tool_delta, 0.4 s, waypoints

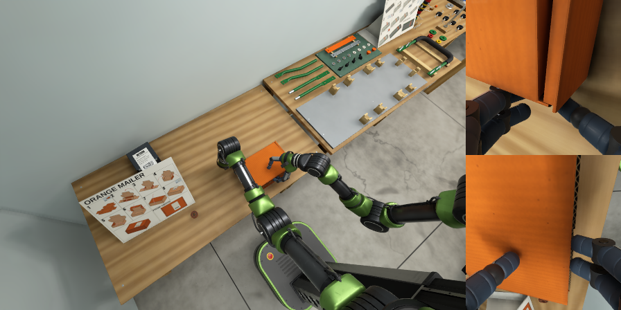R 239 952 338, -42 90 -11, 53 14 -83, 46, tips 0 -31 145, 12 33 146, -12 32 146. L 63 1009 411, 42 87 27, -73 50 -47, 21, tips 0 20 145, 12 -19 147, -12 -19 146. Base. Camera 1885, 4 91 41, 100 -5 0

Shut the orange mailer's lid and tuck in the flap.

R505513511466501513504t500496501i500500500m500502500 L500500500500500500501t500500499i500500500m500500500 B500500500
